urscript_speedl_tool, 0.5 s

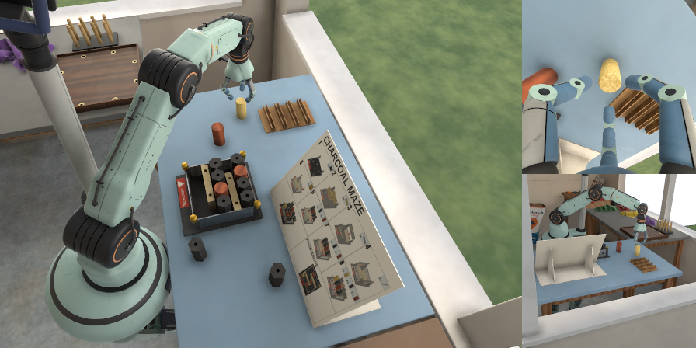R -61 820 871, -1 100 -1, 93 1 36, 50, tips 0 -33 146, 29 16 146, -28 17 147. Base. Camera 932, 1 84 55, 100 -1 0

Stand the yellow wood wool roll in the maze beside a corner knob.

speedl(in_tool([0.002, 0.004, 0.023, -0.02, -0.01, 0.00]), a=5)
rq_move(166)
set_thumb([0.000, 0.000, 0.000])
set_index([0.000, 0.000, 0.000])
set_middle([0.000, 0.000, 0.000])
set_base([0.000, 0.000, 0.000])
